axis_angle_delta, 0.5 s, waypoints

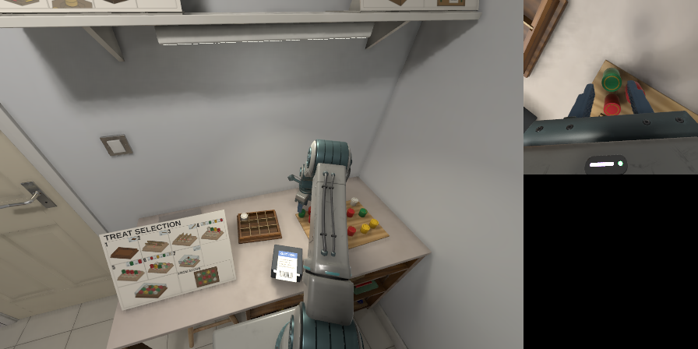R 608 -234 81, 1 -1 -100, 63 -77 1, 50. Base. Head -14 40. Camera 6 129 855, 74 -19 -64, -24 -97 0

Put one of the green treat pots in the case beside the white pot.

position: -0.3 -0.3 -3.4; rotation: 0.27 0.96 0.04 0.2
base: 0.0 0.0 0.0
head: -0.4 0.1
